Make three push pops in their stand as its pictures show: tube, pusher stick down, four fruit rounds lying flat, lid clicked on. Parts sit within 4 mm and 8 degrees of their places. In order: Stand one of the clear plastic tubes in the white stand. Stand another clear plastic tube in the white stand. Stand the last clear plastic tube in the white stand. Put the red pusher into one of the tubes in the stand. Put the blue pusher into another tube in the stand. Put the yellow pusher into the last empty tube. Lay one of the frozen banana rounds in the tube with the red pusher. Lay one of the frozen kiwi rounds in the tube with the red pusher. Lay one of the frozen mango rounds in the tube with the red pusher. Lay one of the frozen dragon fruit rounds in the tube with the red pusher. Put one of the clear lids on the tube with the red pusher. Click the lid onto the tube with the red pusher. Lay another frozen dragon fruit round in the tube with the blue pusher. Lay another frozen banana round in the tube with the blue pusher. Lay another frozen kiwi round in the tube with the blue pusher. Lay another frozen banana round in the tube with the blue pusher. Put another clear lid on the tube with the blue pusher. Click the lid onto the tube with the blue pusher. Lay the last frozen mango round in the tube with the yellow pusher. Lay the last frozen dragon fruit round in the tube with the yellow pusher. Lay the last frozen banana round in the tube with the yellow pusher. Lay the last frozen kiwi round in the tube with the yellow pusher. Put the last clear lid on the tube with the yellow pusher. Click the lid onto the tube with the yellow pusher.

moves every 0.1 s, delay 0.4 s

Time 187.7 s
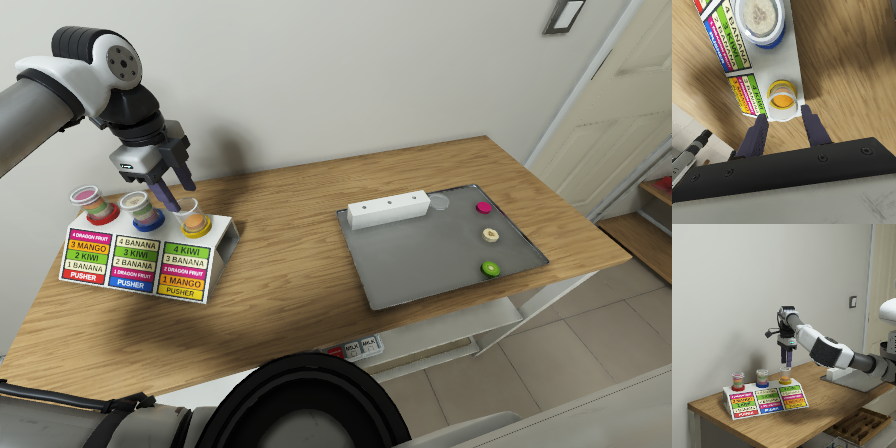C549 R430589342500600500518500598046e410549255 E485549

R555504510
R555506510
R555506510e511504537
R555507510e513506540
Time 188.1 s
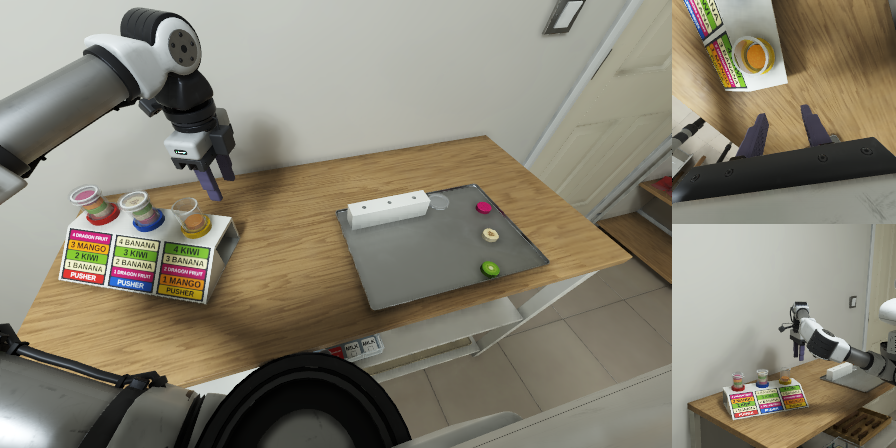C549 R453586345500600500518500598046e413544263 E485549

R555508510
R554508510
R554508510e521510543
R554509510e523513544
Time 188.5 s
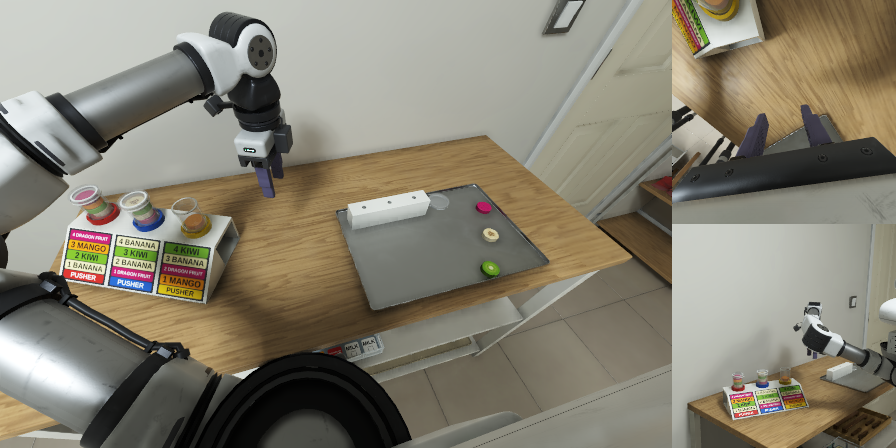C549 R476588349500600500518500598046e418542277 E485549

R554510510
R555509510
R554510510
R554511510
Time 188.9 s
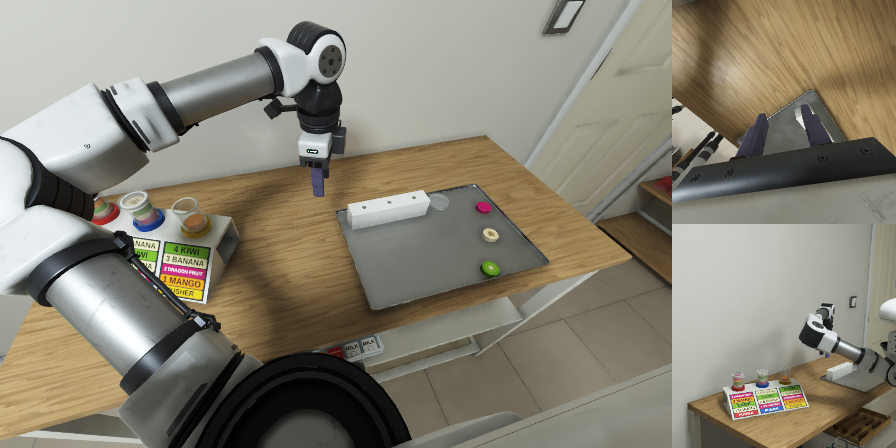C549 R499592352500600500518500598046e427543294 E485549

R554511510
R554511510
R554511510
R553512510
